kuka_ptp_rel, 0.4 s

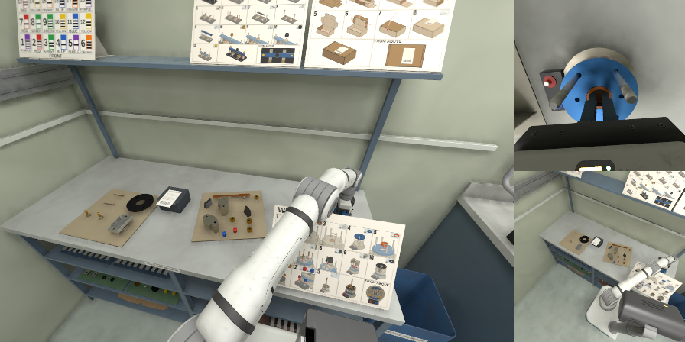R joints 118 68 49 0 64 62, -287 -644 63, 0 1 -100, 0 -100 -1, 9. Torso joints 593. Base. Head -77 36. Camera -57 65 780, 18 -79 -58, -98 -22 0

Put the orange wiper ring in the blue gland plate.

GRIP(4.3)
